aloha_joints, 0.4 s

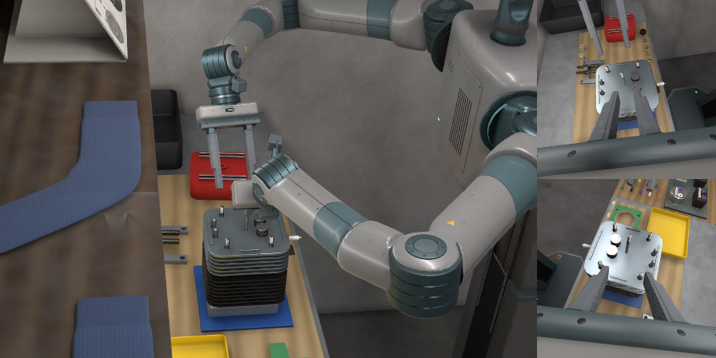R joints 75 46 -81 108 -76 60 -43, 555 -85 271, -8 63 -78, 99 14 1, 62. L joints 91 50 -97 117 -71 47 -33, 535 80 323, -1 -66 -75, -100 1 0, 25. Torso joints 896. Base. Camera 797 1455 1394, -16 -80 -58, -99 15 6
[1.595, 0.874, -1.698, 2.042, -1.240, 0.819, -0.572, 0.19, 1.304, 0.804, -1.412, 1.893, -1.325, 1.054, -0.750, 0.48, 0.896, 0.000, 0.000, 0.000]

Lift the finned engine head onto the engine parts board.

[1.557, 0.837, -1.679, 2.022, -1.234, 0.765, -0.578, 0.19, 1.273, 0.863, -1.434, 2.072, -1.439, 0.863, -0.493, 0.48, 0.896, 0.000, 0.000, -0.001]
